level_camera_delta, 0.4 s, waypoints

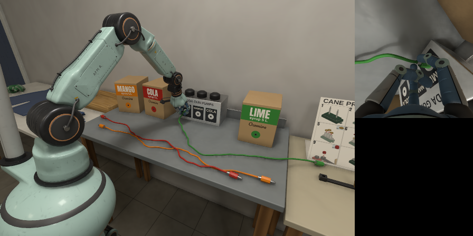R 16 471 1007, 17 94 31, 46 -35 81, 24, tips 0 28 102, 14 8 146, -14 7 146. Base. Camera 532, -1 44 90, 100 2 0

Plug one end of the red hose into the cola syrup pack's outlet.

R498495498500500500501t500500501i500500500m499501500 B500500500
